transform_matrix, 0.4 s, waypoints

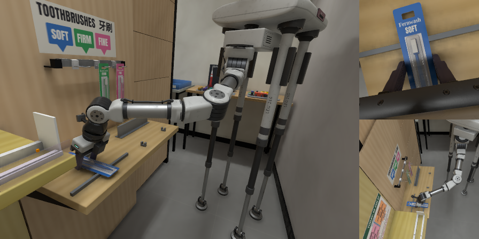R 917 -118 758, 19 -35 -92, -89 -46 0, 53. Base. Camera 1021 472 1120, -63 -70 -33, -75 65 7
matrix: 0.421 -0.887 0.188 0.917 -0.815 -0.461 -0.352 -0.118 0.399 -0.005 -0.917 0.758; gripper: 0.053
base: 0.000 0.000 0.000

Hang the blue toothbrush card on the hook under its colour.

matrix: 0.316 -0.885 0.341 0.883 -0.603 -0.465 -0.648 -0.110 0.732 -0.001 -0.681 0.845; gripper: 0.051
